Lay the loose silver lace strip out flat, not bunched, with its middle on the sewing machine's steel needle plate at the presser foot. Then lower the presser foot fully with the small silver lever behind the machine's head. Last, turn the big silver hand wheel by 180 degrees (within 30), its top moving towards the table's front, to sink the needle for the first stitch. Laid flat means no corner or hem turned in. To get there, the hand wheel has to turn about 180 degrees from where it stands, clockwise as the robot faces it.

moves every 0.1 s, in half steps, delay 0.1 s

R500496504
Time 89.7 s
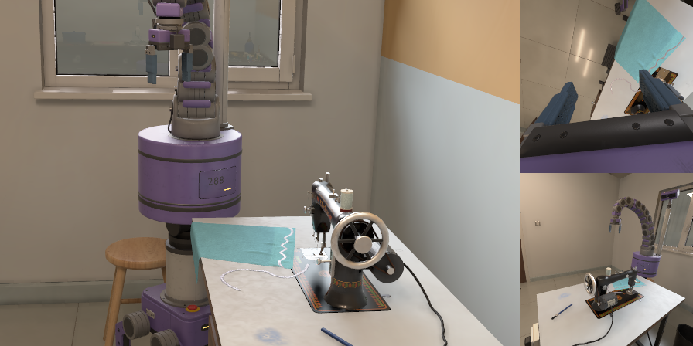C514 R443568754500600499577500564094e443495811

R500492504
R501480502e501484497
R501464502e501466497
R500450504e500454500
R500444504e500454500
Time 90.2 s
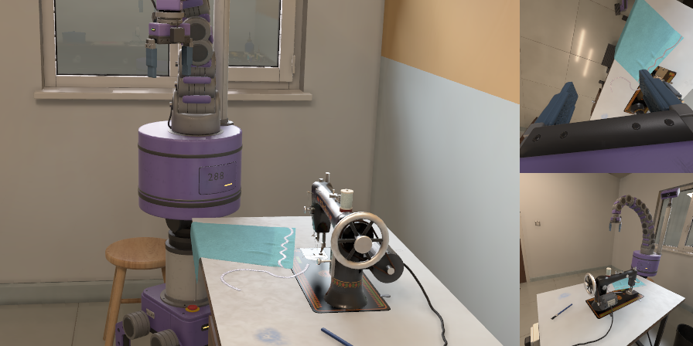C514 R443559754500600499577500564094e443489811

R500446504e502456499
R501452502e502458499
R499454503e501458497
R500454504e499458498
R500460504e499460498
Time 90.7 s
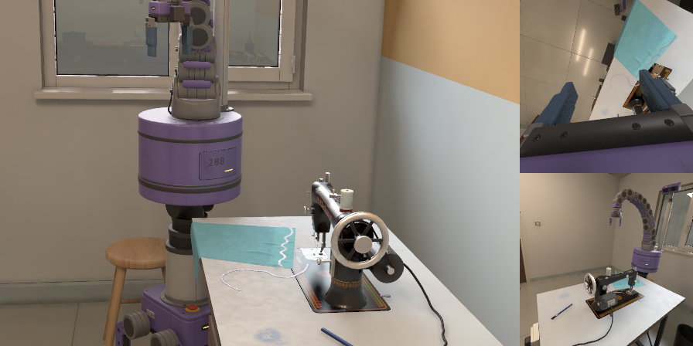C514 R443548754500600499577500564094e443477811

R500470504e499464498
hold
hold
hold
hold
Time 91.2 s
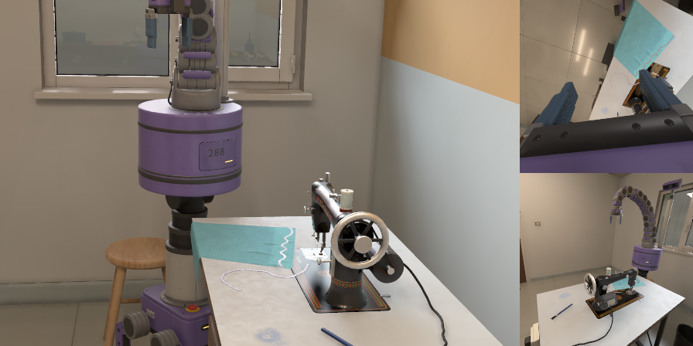C514 R443545754500600499577500564094e443472811

hold
B500500499
B501503490
B503507473
B506511455
R506494506 B507514444
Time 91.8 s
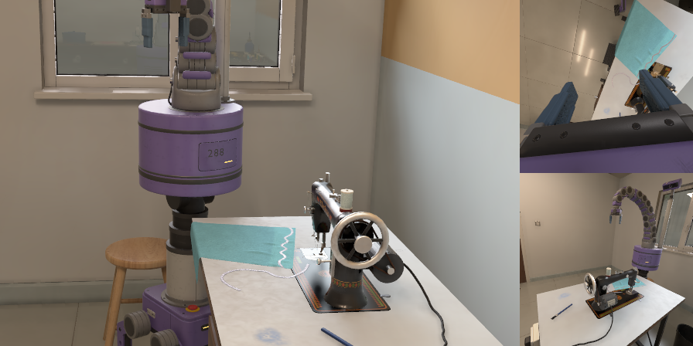C514 R438545754500600499580500559094e441472813

B507515441
B507514446
B506510458
B503506476
B504499497
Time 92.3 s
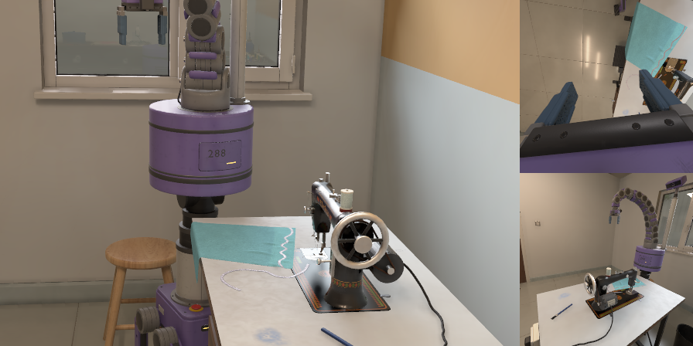C514 R423545760500600499590500543094e436472815

B513491516
B526483533
B538477546
B546473554
B548473556
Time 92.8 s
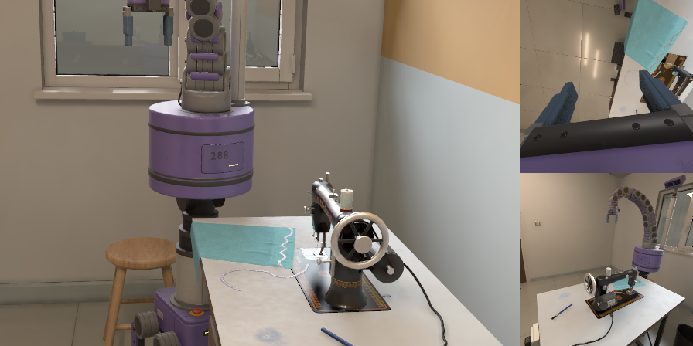C514 R434544743500600499585500552094e442473795

B545475553
B536480544
B524487529
B510494514
B500490511
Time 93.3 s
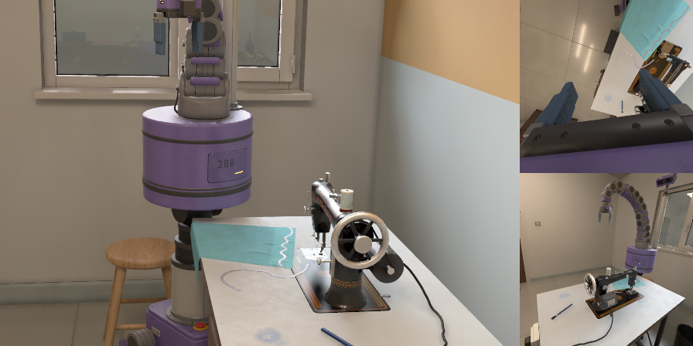C514 R455545718500600500576500565094e454472777

B493477521
B490461534
B489452540
B490453539
B493465531
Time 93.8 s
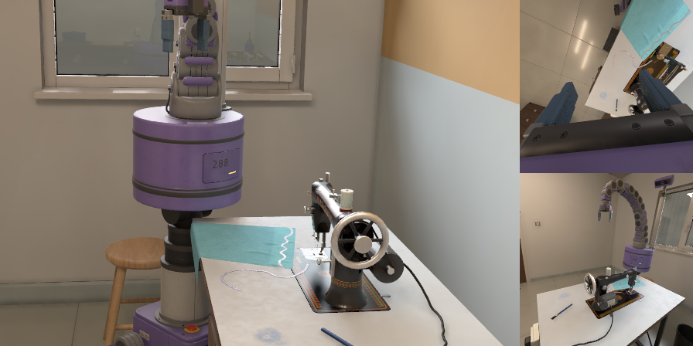C514 R454544712500600499569501573094e444473766

B496483517
B496496510
B490496518
B480486534
B471474549
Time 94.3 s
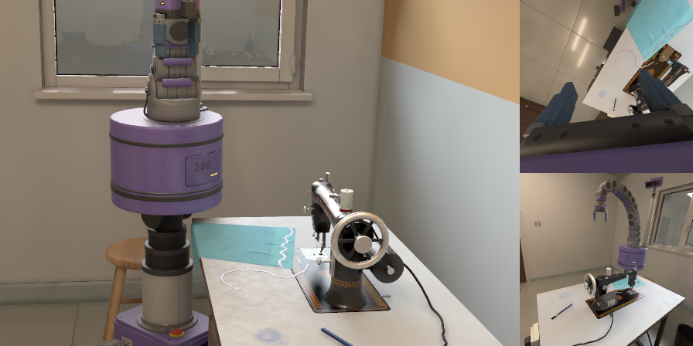C514 R456544711500600499563501578094e443471768

B465466560
B461461567
B460461570
B461463569
B464468563
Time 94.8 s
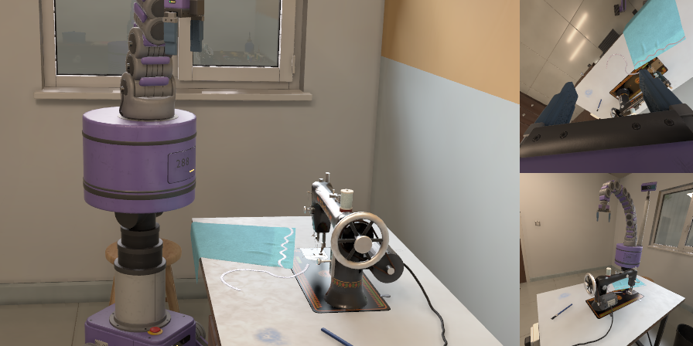C514 R456545714501600500543500590094e431473765

B469474554
B477481541
B486489525
B495495509
B501495503
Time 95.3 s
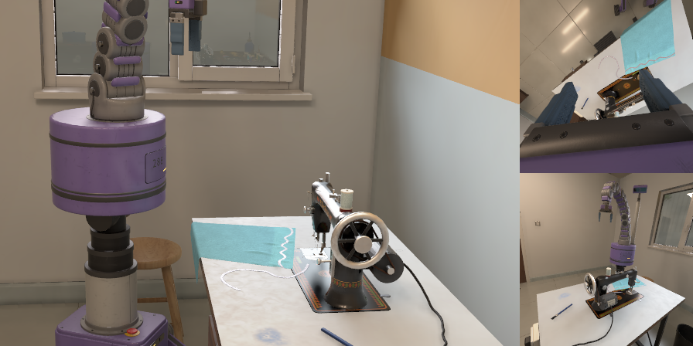C514 R457545718501600500528500596094e426472767

B503488505
B504479509
B505470513
B506463517
B507457520
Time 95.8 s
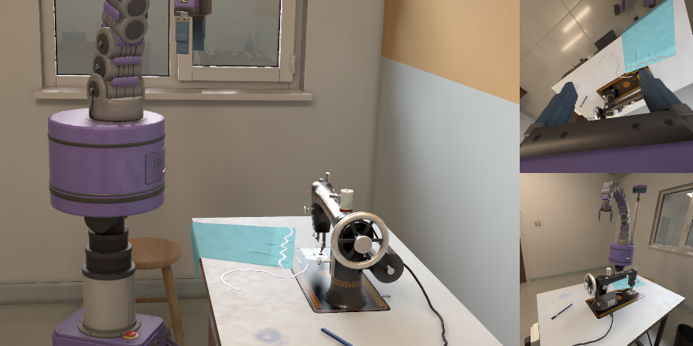C514 R461544713500600499525501597094e427473755

B509452523
B510447526
B511442528
B512438530
B513434531
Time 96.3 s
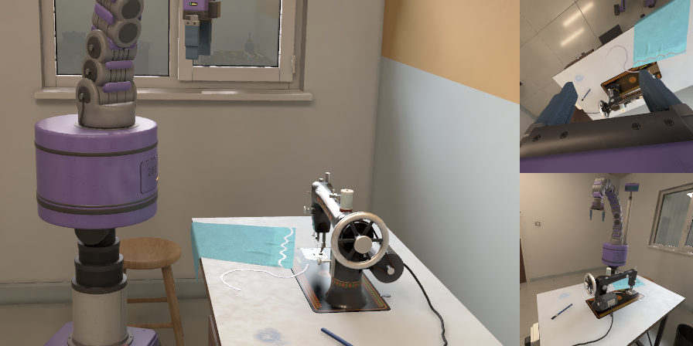C514 R468544690501600499516500599094e431473729

B513431532
B513430533
B514429534
B514429534
B514431533
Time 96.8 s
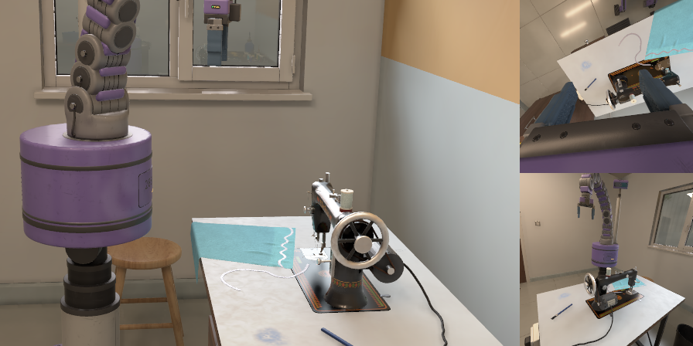C514 R482545663501600500504500600094e440472697

B513433532
B512435531
R497496504 B512438529
B511443527
B510448525
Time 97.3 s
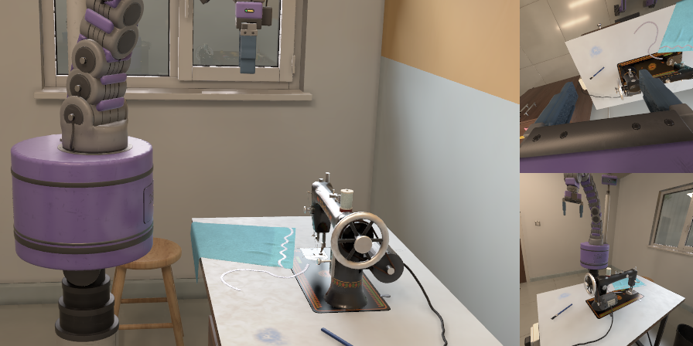C514 R499545636501600500491500600094e452472669

B508454522
B507461519
B506468516
B505475512
B503482508
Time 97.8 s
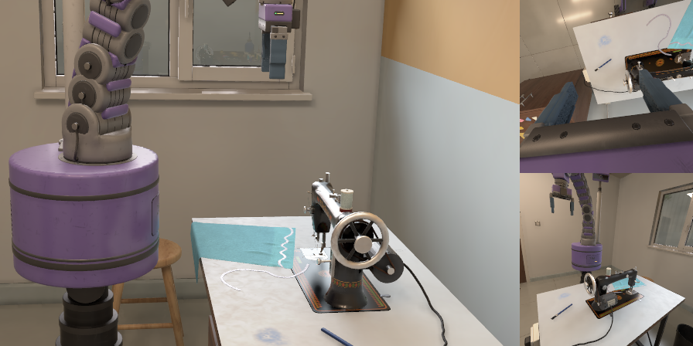C514 R510545624501600500485500599094e460472655

B501490504
hold
hold
hold
hold
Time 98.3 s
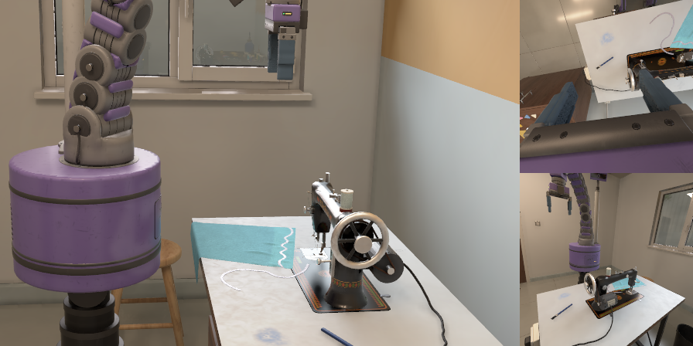C514 R511544623501600500484500599094e461472653

hold
R500518512502498499500
R503540530501494497491
R504552544501494497500
R503560551501494497486
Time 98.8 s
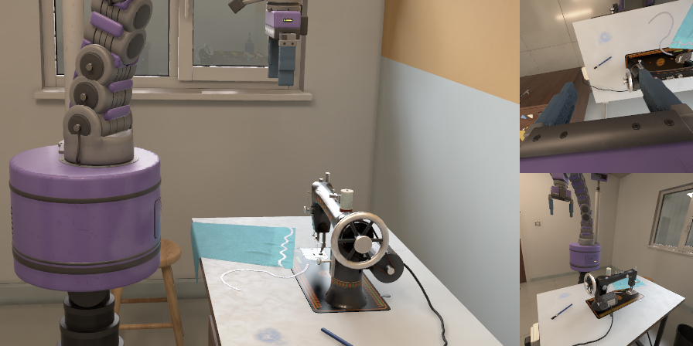C514 R512552628502600500481500598085e461474654

R504570557502492495500
R506578563502490495493
R508578567502490495500
R509578566502490495492
R508580567503490494500
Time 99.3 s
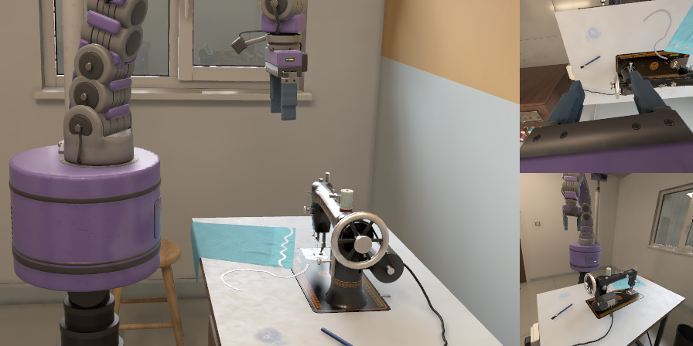C514 R515574644505600502473500596063e464480659

R506580568503490494493
R507580565502490495500
R508580567502490495493
R509580566502490495500
R507582565502488495493
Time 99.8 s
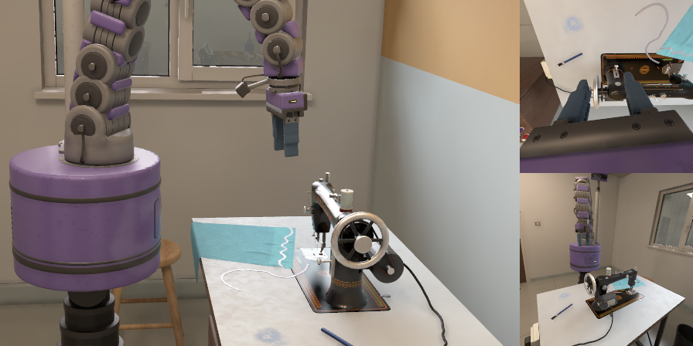C514 R518594660509600504465500594049e473490665

R507582565503488494500
R507580565503490494493
R507582565503490494500
R509582566502490492492
R508582567502490492500
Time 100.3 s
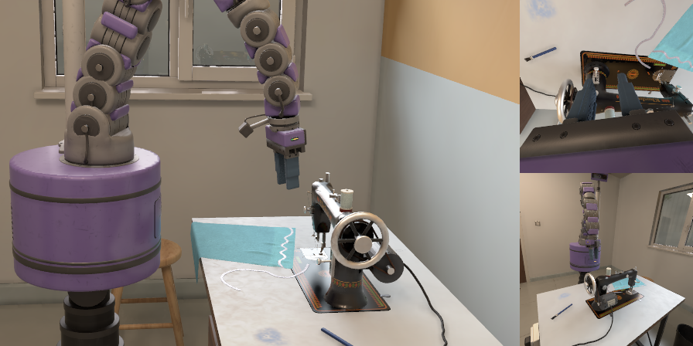C514 R521620679513599507455500589027e485504673

R505580566505490493492
R504582564505490493500
R506584563504490491492
R507582565504488491500
R506582563507488492496
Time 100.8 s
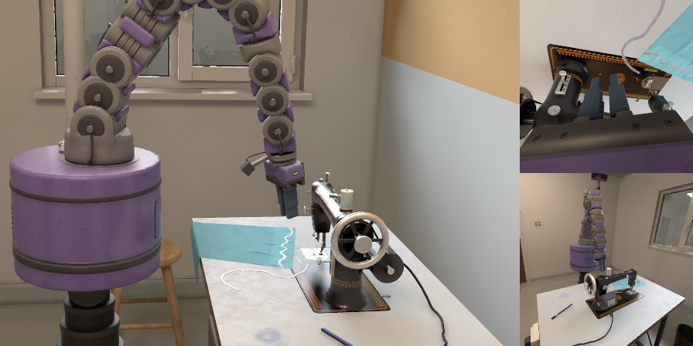C514 R523640695518598511448500585011e498524682

R504574557505490493500
R503566551505492493495
R505554545505492493500
R502546536503494494500
R505524520
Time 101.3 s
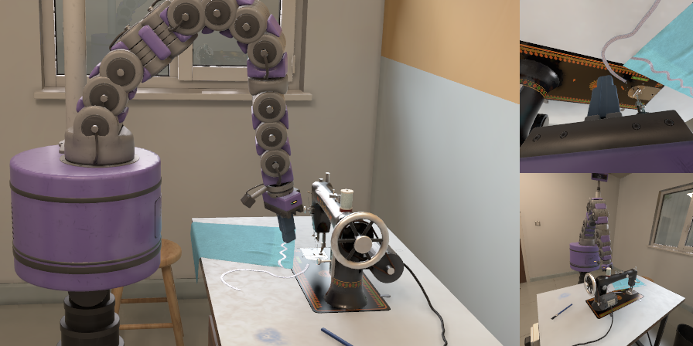C514 R524659709522596517440499580000e505541689

R499508507
hold
hold
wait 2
R499496498
R497494499
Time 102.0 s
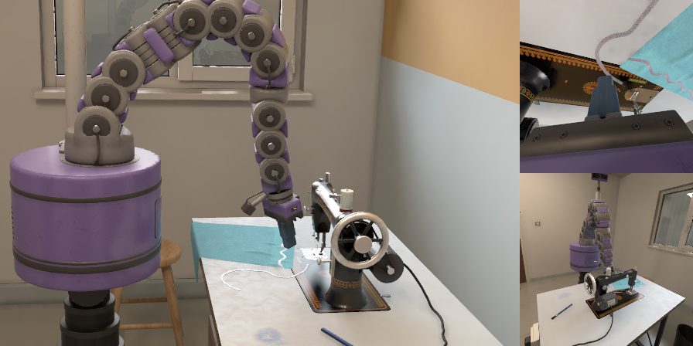C514 R525661711523596518440500580000e506542690

hold
hold
hold
R511520503505502493500
R525542509510504485500
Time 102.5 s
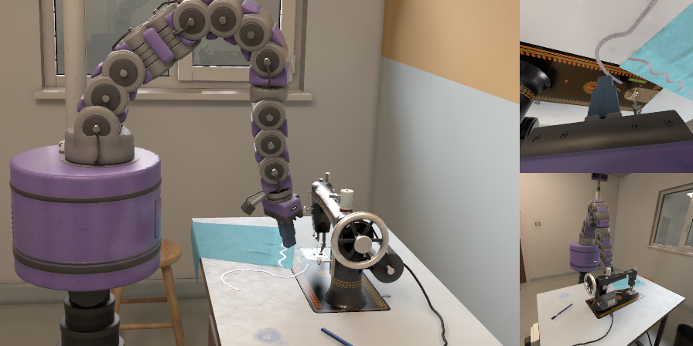C514 R525663711525595519441500580000e506544689

R535554513514506481500
R532554512514506481500
R522548506510504485500
R511536503507502492500e500556475
R501526502
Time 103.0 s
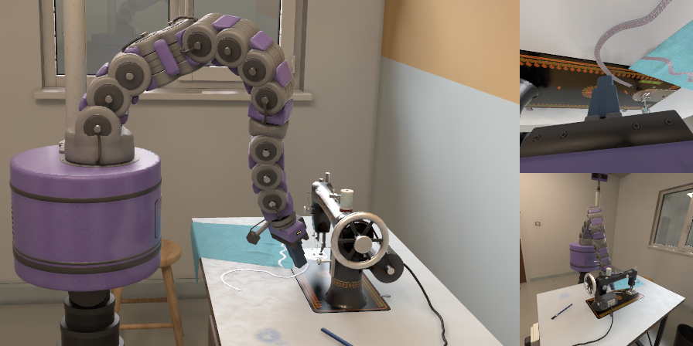C514 R533676713538589526444500583000e508563680

R498516501
R500508500
hold
R497500499
hold
R501500502499500498500
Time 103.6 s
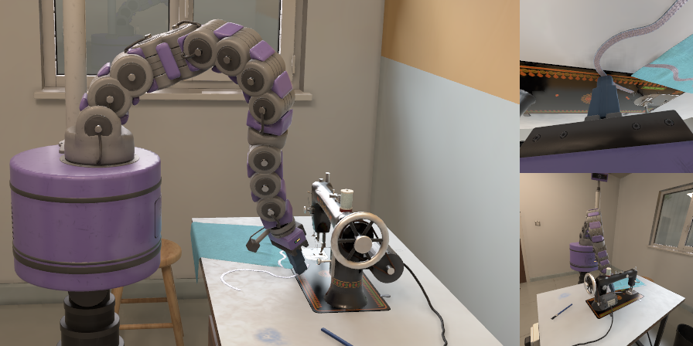C514 R533679713539588527444500583000e508566679

R510500510503500496500
R522500520507498492500
R531500526508496489500
R535500531509496488500
R535500533509496488500
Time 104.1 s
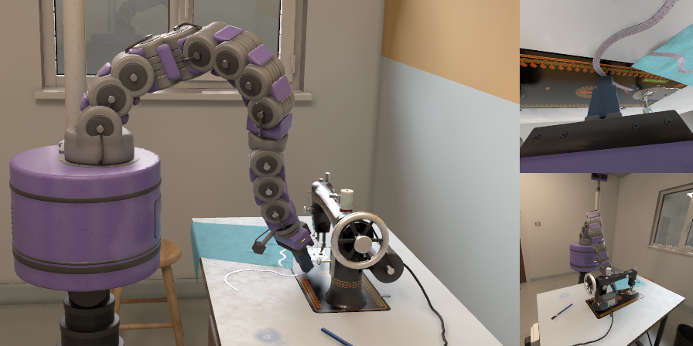C514 R540678719545583533442500581000e508569680

R532500533509496488500
R535500533510496485500
R538500531510496485500
R536500532509494488500
R532502533509490488500
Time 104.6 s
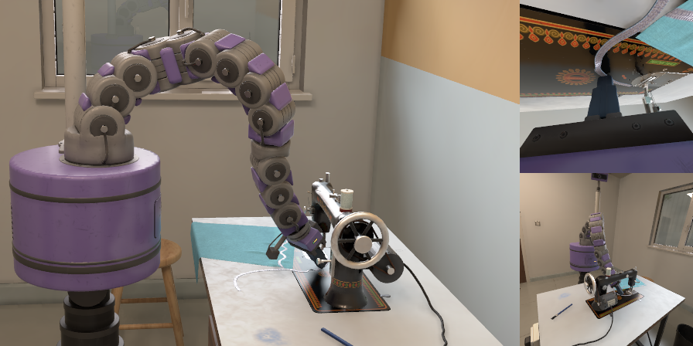C514 R549678727552575541439500579000e509574684

R523502529507484492500
R517502522506476494500
R515502519504472495500
R510502517503470498500
R505502513502478499500
